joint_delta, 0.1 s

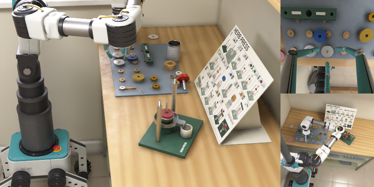R joints 103 34 -92 116 -84 89 20, 409 -37 53, 0 0 -100, -47 -88 0, 63, tips 0 -38 199, 33 19 200, -32 19 200. Torso joints 270. Base. Camera 272 -1814 1025, 11 83 -55, 99 -12 2

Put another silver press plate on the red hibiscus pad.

R479499486504473484503501t500500500i500500500m499500500 B500500500
